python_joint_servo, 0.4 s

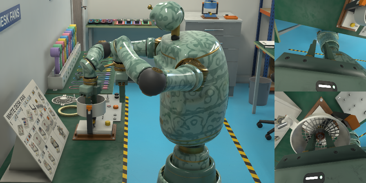R joints 99 19 -89 98 123 -110 -25, 480 -38 116, 0 0 -100, -64 -76 0, 31. L joints 117 50 -82 131 152 -121 114, 367 184 242, -1 -1 -100, -18 -98 1, 26. Torso joints 246. Base. Camera 577 1683 807, -17 -93 -33, -98 17 1
right.servo_j([1.725, 0.332, -1.550, 1.715, 2.145, -1.922, -0.437])
right.gripper.move(0.031)
left.servo_j([2.037, 0.878, -1.426, 2.289, 2.660, -2.116, 1.995])
left.gripper.move(0.026)
torso.move(0.246)
base.move(0.000, 0.000, 0.000)

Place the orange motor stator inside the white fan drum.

right.servo_j([1.725, 0.326, -1.557, 1.713, 2.143, -1.924, -0.432])
right.gripper.move(0.041)
left.servo_j([2.037, 0.877, -1.426, 2.289, 2.660, -2.117, 1.995])
